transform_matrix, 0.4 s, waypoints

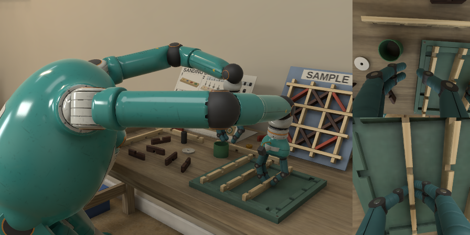R 608 -192 814, -5 6 -100, -56 82 8, 6, tips 0 -12 145, 12 11 146, -12 11 146. L 552 41 873, 0 1 -100, 60 -80 -1, 21, tips 0 19 145, 12 -18 147, -12 -18 147. Base. Camera 128 -1171 1320, 18 94 -28, 98 -18 0
right matrix: -0.824 -0.565 -0.052 0.608 -0.567 0.822 0.055 -0.192 0.012 0.075 -0.997 0.814; gripper: 0.006; thumb: 0.000 -0.012 0.145; index: 0.012 0.011 0.146; middle: -0.012 0.011 0.146
left matrix: 0.803 0.596 -0.005 0.552 0.596 -0.803 0.008 0.041 0.001 -0.009 -1.000 0.873; gripper: 0.021; thumb: 0.000 0.019 0.145; index: 0.012 -0.018 0.147; middle: -0.012 -0.018 0.147
base: 0.000 0.000 0.000

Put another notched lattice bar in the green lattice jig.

right matrix: -0.824 -0.565 -0.052 0.609 -0.567 0.822 0.055 -0.192 0.012 0.074 -0.997 0.814; gripper: 0.013; thumb: 0.000 -0.016 0.145; index: 0.012 0.015 0.147; middle: -0.012 0.015 0.147
left matrix: 0.627 0.779 -0.002 0.536 0.779 -0.627 0.005 0.137 0.002 -0.005 -1.000 0.880
